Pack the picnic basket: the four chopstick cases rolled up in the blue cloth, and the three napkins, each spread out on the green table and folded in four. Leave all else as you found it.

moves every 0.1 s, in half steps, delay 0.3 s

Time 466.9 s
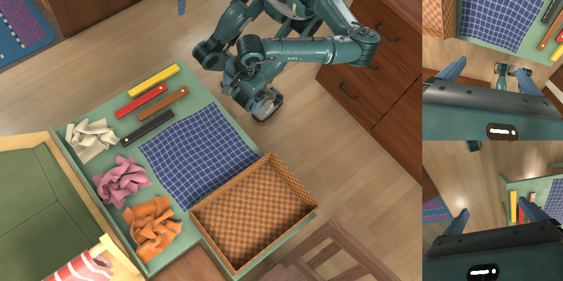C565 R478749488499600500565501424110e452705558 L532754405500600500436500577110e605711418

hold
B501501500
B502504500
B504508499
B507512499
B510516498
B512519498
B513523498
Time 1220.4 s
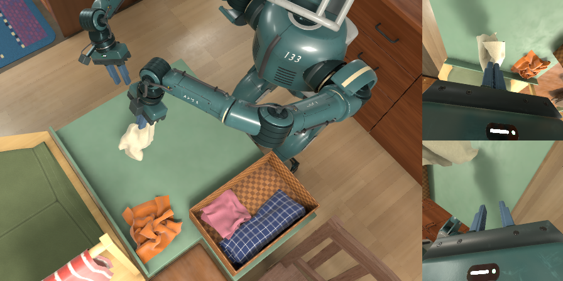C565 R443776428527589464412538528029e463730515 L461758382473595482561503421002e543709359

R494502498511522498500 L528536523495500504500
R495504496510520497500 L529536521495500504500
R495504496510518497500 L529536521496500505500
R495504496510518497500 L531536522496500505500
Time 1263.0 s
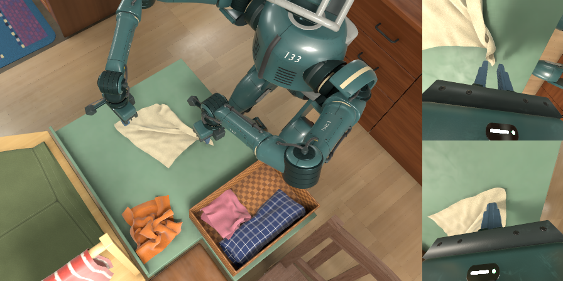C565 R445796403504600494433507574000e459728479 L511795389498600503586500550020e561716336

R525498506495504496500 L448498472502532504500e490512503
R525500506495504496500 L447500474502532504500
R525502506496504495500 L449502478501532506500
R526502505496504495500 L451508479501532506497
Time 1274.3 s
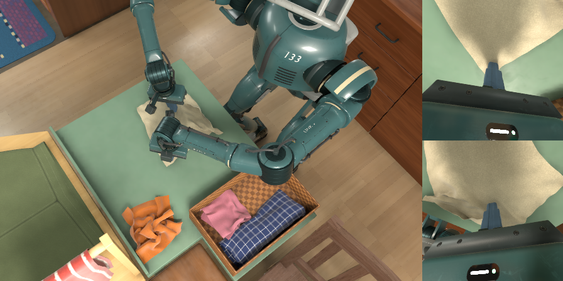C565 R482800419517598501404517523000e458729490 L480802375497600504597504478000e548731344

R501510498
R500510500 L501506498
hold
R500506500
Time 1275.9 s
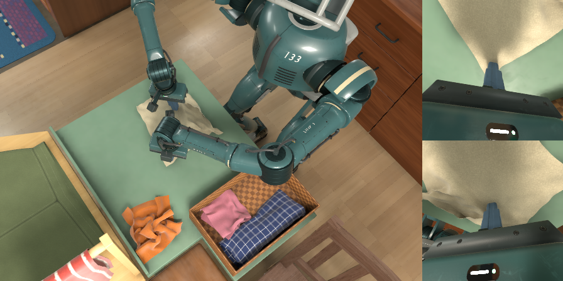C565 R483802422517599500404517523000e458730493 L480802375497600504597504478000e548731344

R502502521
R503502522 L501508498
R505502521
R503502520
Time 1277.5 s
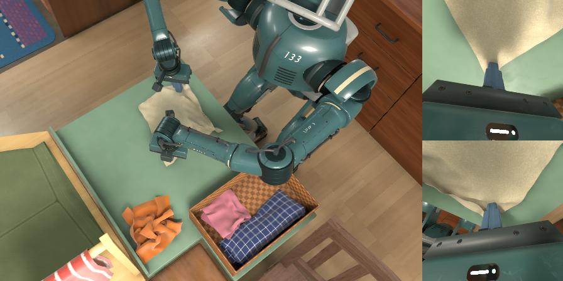C565 R486802440517599500404517523000e461731511 L480802375497600504597504478000e548731344

R503502520 L501506498
R502502521
R502502521
R503502522
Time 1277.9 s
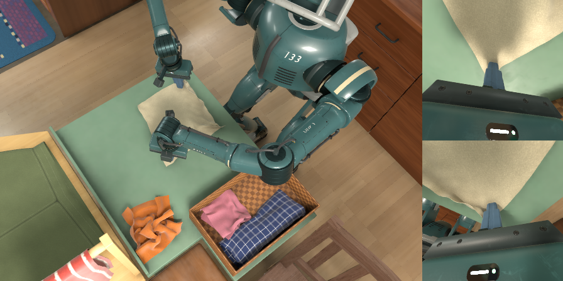C565 R487802444517598500404517523000e463732515 L480802375497600504597504478000e548731344

R504502518
R502502511
L501508498
hold
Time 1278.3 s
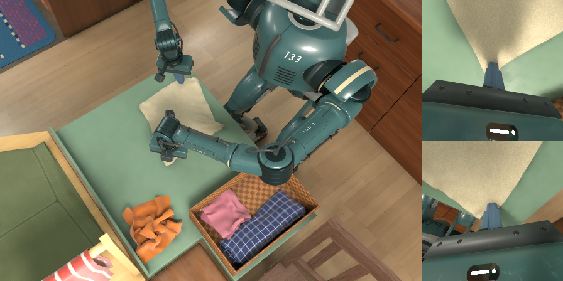C565 R487802448517598500404517523000e465732520 L480802375497600504597504478000e548731344

R500502500
R500500500 L501506498
R500494500 L501500498
R496486495 L504490501500498500500
R491474488497500500500 L513476509500492500500
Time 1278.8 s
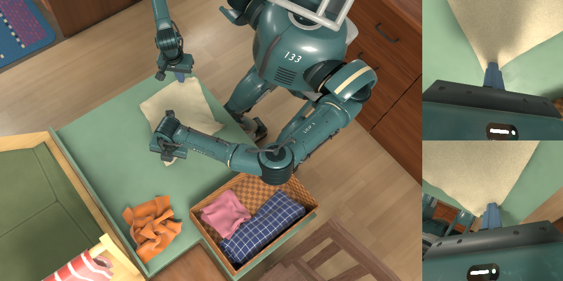C565 R487802449517598500404517523000e465733522 L480802375497600504597504478000e548731344

R484470481496496502500 L524466518503484500500
R473476473496488502500 L538472530503480500500e515470489
R463484466495482504500 L550482539501478498500
R459490465494478505500 L557488544501476498500
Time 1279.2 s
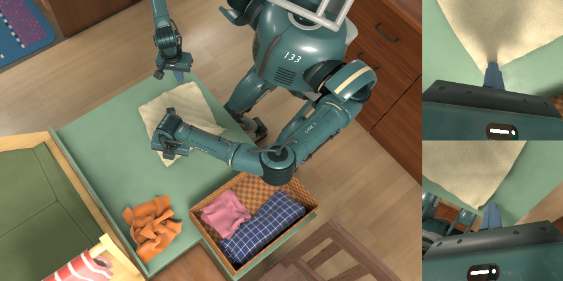C565 R486798448517599499404517523000e465732521 L482799377497600504598504482000e549730343

R457492464492476507500 L557492544501474498500
R458496462492476507500 L556496541501474498500e511480495
R458500462494478505500 L555498543500474497500e508478499
R458504462495478506500 L554502542502472497500e503486502
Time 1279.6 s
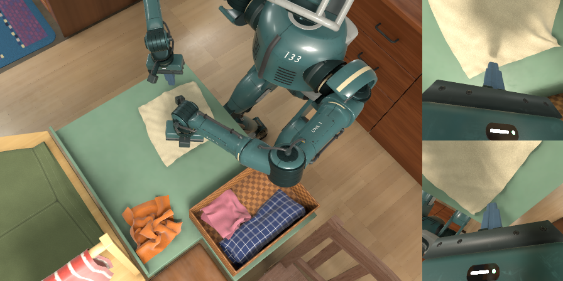C565 R478795441514599498401515508000e463730517 L493795385496600504600504500000e553724340

R460506460494478508500 L550506539502470497500e503486502
R461512459496478509500 L549510538502470497500e500490503
R464516461497478508500 L547512537501472498500
R469518465497480508500 L539514531501474498500
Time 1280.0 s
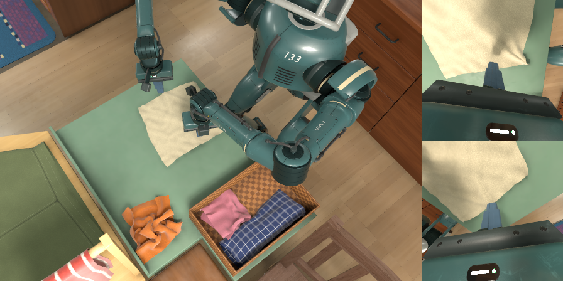C565 R470795432511599496401510491000e461730510 L504795394496600504598503520000e555720340

R474516471498484506500e495498474 L531514525501478498500
R483512480499490504500 L521512518501486498500
R489508487499494504500 L515508511501490498500
L506504505
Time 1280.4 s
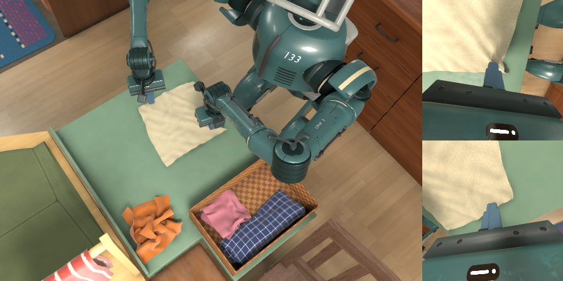C565 R462798424506600494403505475000e459731502 L513798402496600504592502540000e555719341

hold
hold
hold
R500504500 L500502500
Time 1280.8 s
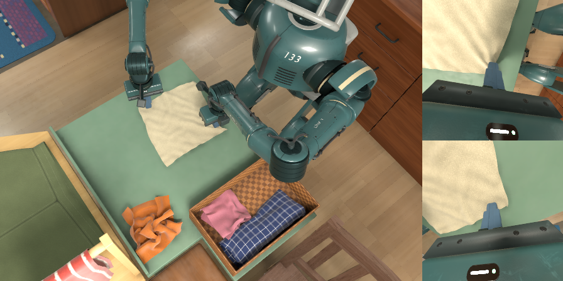C565 R460800422504600494404502471000e459730498 L516799404497600505589501545000e554719341

R498508499 L501508498
R498512499 L503512500
R500512500 L502514501
R500512500 L500512503
R500514500 L502512501
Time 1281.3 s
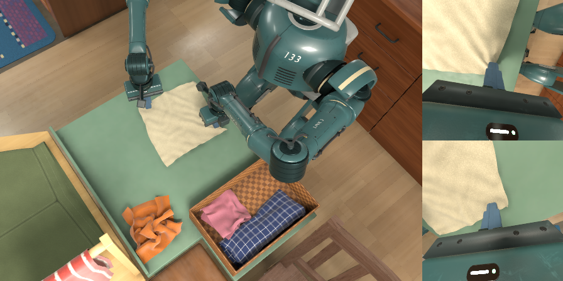C565 R460801421504600494404502471000e459731498 L516800404497600505589501545000e554719341

R500510500 L500510500
L500508500
hold
hold
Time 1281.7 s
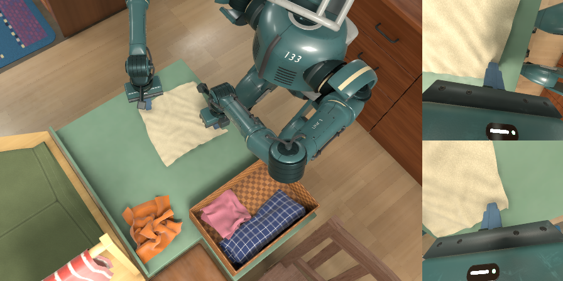C565 R460802421504600494404502471000e458731498 L516802404496600505589501545000e553721341

R498508499
R494506498 L500506500
R488506496 L501504498
R484504495
R484504495 L501502498
R485504494
R485504494 L501504498
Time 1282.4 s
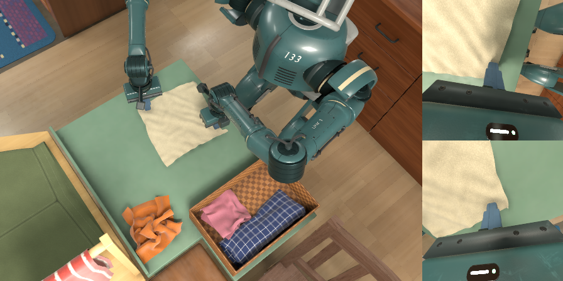C565 R459802421504600494404502471000e458732497 L516802404497600505589501545000e553721341

R486504495
R485504497
R484504495 L501504498
R484504495 L504504498
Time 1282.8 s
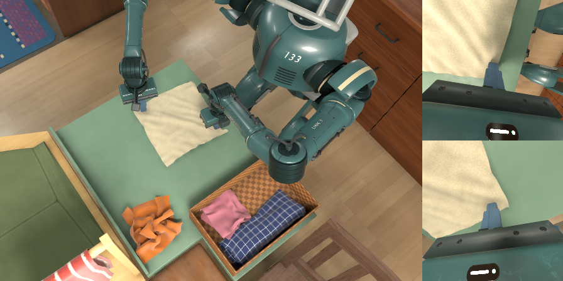C565 R456802419504600494404502471000e458732496 L516802404496600505589501545000e553721341

R485504494
R485506494
R485504494 L501502498
R485504494
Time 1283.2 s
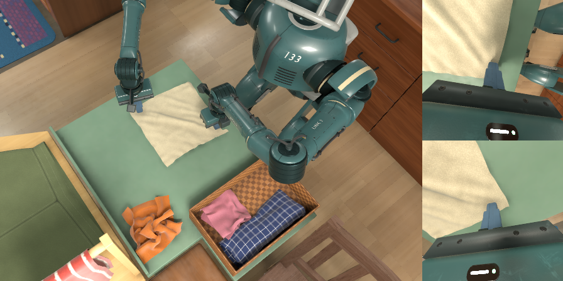C565 R453802418504600494404502471000e458732495 L517802404496600505589501545000e553721341

R485504494 L501504498
R484504495
R484504495 L502504497
R486504495
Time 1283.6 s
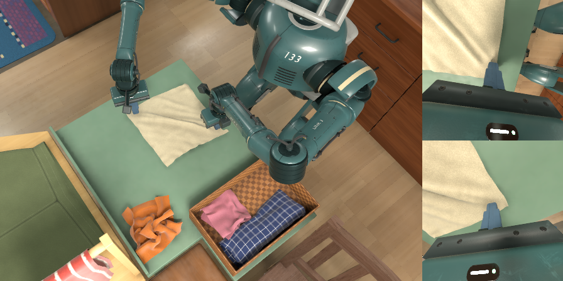C565 R449802417504600494404502471000e458733493 L517802404496600505589501545000e554721341

hold
hold
L501502498
R497498500 L501496498498500499500
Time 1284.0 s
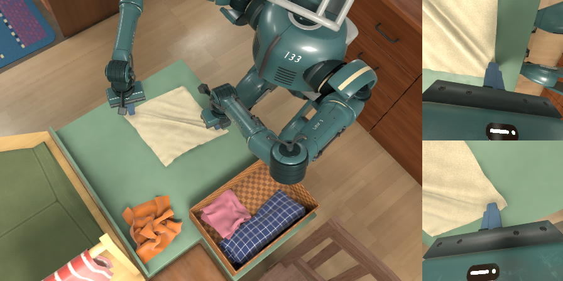C565 R446802416504600494404502471000e458733491 L517802404496600505589501545000e554721341

R497490500 L501488498
R500474503498496499500 L501472496
R501462508497492498500 L499458487500498500500
R503460520491488496500 L498458472500494500500
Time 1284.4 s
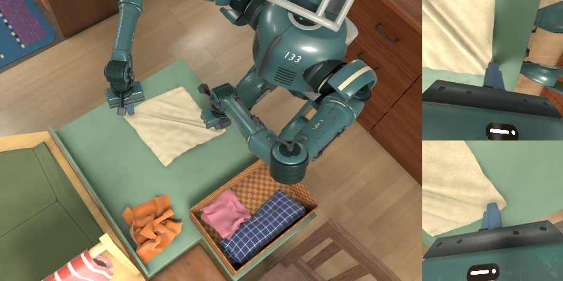C565 R446802416504600494404503471000e458733491 L517802403497600504589501545000e554721341

R505466534486484492510 L496468458503490500510
R508474540483482490500 L494478451504490501500
R514480542482482491519 L491482451503490502516
R520484547482480491500 L485484452503490502500
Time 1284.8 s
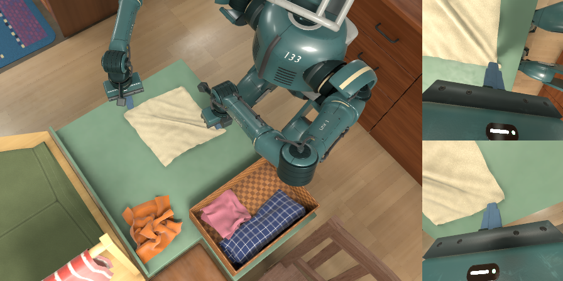C565 R447795419507599490407503464000e458731496 L517794399497600504588501548000e558717338

R528486550482480491511 L478486452503490502510e530498482
R535490550483484493500 L475490452503492502500e525500486
R541492550485486494509 L474492454503492502509e522504487
R541494545486488495500 L476496462504492501500e515506489
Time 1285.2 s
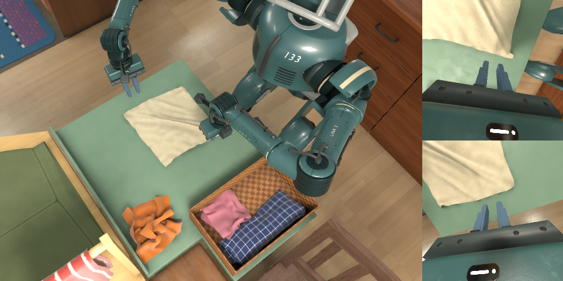C565 R450790429516596478413503451023e461733511 L515790388495600507584500555023e567717332

R537496537491490496507 L477498471503494502507
R525498526494492498500 L483500480
R515500516497496498500 L489500487
L495500494
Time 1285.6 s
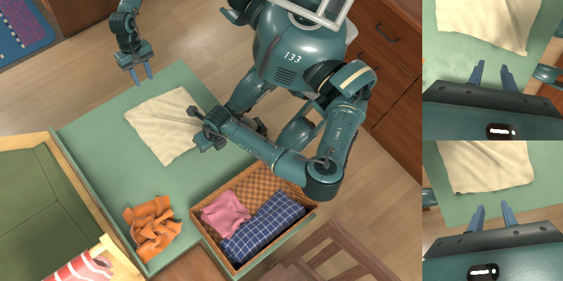C565 R458788439523592469419501442041e468735526 L510788379493599510580500559041e572717330

R502500501
R500500500
hold
hold
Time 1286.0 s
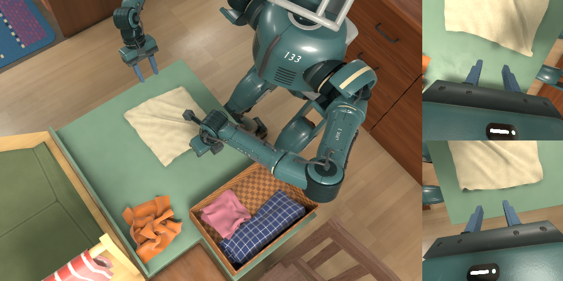C565 R461788442525591468420500440044e471736531 L508788377492599510580500560044e572718329

R501502496502500501500 L498502503
R503504490505500504500 L495504506
R506506482510500507500 L489508512498500496500
R506510475515502511500 L484512518495502496500
R508516469519502514500 L482518524495502496500
R510522465521502515500 L481522526494500495500
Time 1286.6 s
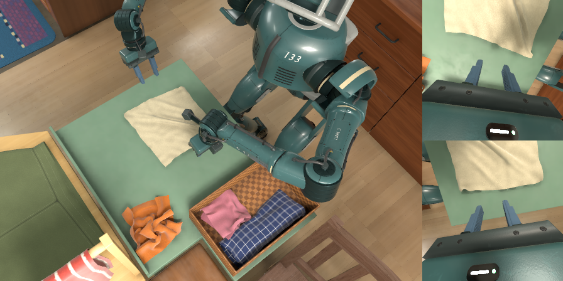C565 R462789441523593470420500440044e470736530 L507789378492599510580500560044e571718330

R510526465523500517500e471482432 L478526526492500494500
R509530467523500517500 L478528526494502495500
R507530470519500514500 L483528523494500495500
R508530476516500512500 L486528519494500495500e465504527
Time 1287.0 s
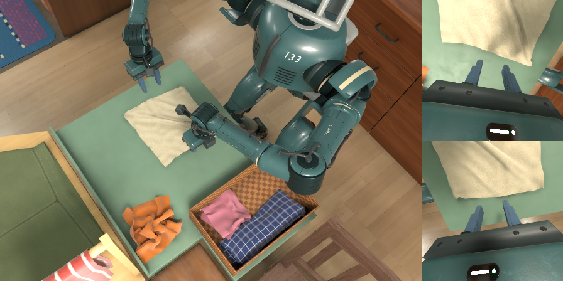C565 R464793434512598484419500441044e464734520 L503793383496600505580500559044e563719334

R506524485513500509500 L491522513
R504516491508500506500 L492514507498500499500
hold
R501502498
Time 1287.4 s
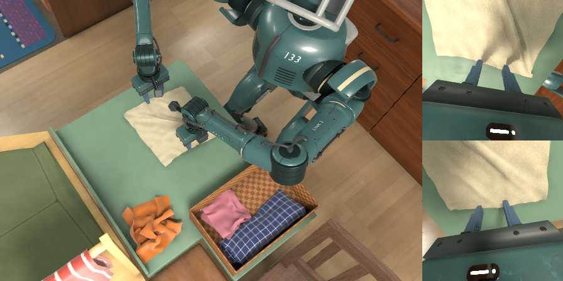C565 R465799428502600498419500441044e460731505 L499799387500600501581499559044e554721340

hold
L500500500
hold
R499506502 L500508500
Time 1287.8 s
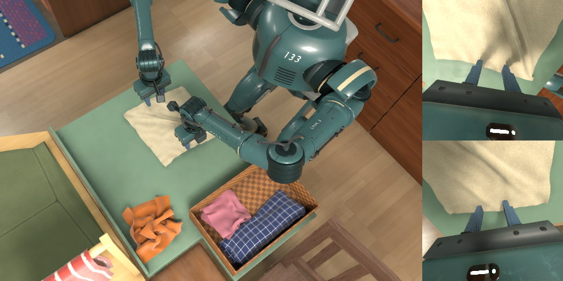C565 R466801427500600500419500441044e459731501 L498800388500600501581499559044e552722342

R500512500 L500514500
R500516500 L500516500
R500516500 L500516500
R500516500 L500516500
R500518500 L502518501498500499500
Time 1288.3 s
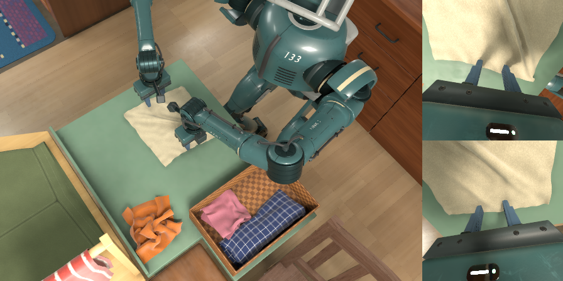C565 R466802428500600500419500441044e459732501 L498801388500600501581499559044e552723342

R500516500 L502516501
R500514500 L500514500
R500512500 L500512500
R500510500 L502510501
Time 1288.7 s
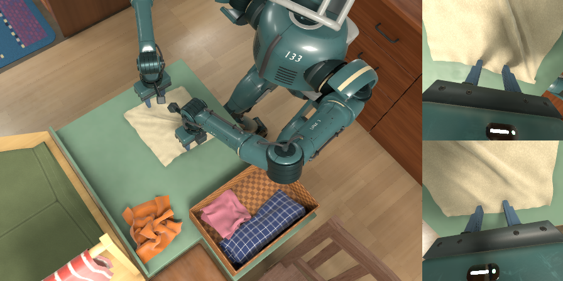C565 R466803427500600500419500441044e459732500 L498802388499600499581501559044e552724342

hold
hold
L500508500
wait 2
R500508500500500500496 L500510500501500498496
hold
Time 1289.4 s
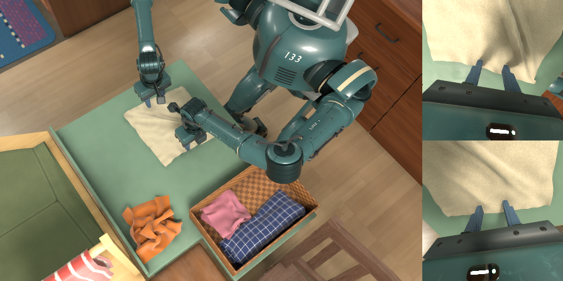C565 R466803427500600500419500441044e459733500 L498802388500600499581501559044e552724342

R500510500 L503510500
hold
R499510502498500499496 L503510500501502498496
hold
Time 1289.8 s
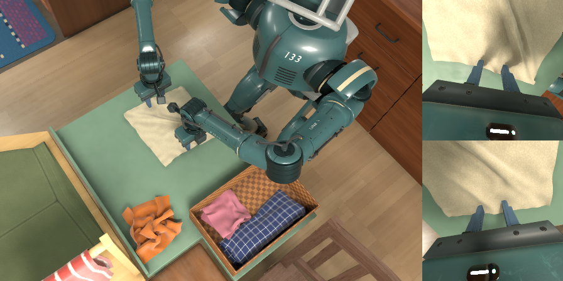C565 R466803427500600500419500441040e459732500 L498802388500600499580501559040e552724342

hold
hold
R499510502502500501496 L503510500501500498496
hold
R499510502500500500497
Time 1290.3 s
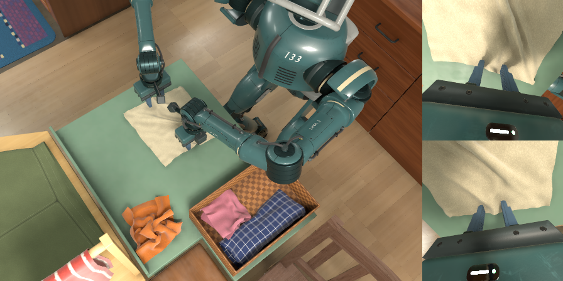C565 R466803427500600499419500441036e459733501 L498802388499600500581501559036e552724342

hold
R499510502500500500497 L503510500500500497496
hold
L503512500501500498497
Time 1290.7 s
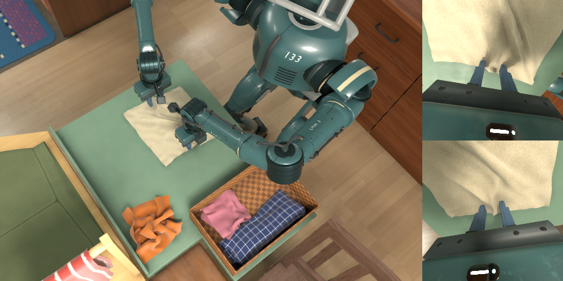C565 R466803427500600500419500441030e459733501 L498802388499600500581501559032e552724342

hold
R499510502501500498497 L503510500501500498497
hold
R499510502500500500500
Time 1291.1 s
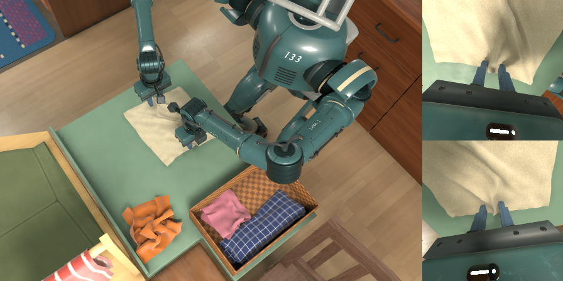C565 R466803427500600500419500441027e459733501 L498802388499600500581501559026e552724342

hold
hold
hold
hold
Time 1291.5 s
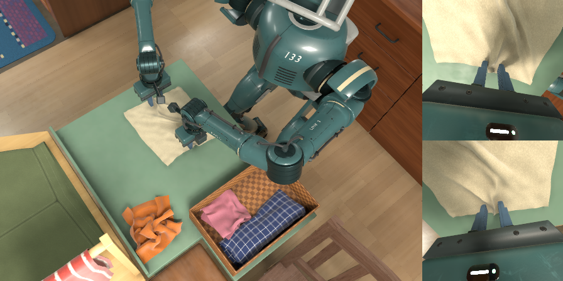C565 R465803427500600500419500441024e459733501 L498802388499600500581501559023e552724341

hold
L501512498
hold
L501510498
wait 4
R500512503
hold
R499510502
hold
hold
hold
R500512503
hold
R499510502
L503512500
hold
L501510498
R500512503
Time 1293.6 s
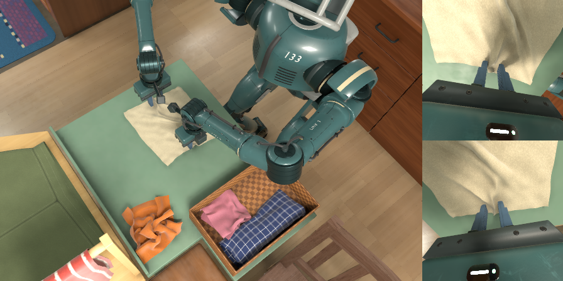C565 R465803427500600500419500441024e459733501 L498802388499600500581501559023e552724341

hold
R499510502
hold
hold
hold
R500512503
hold
hold
R499510502
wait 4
R500512503
hold
hold
R499510502 L503512500
hold
L501510498
hold
R500512503
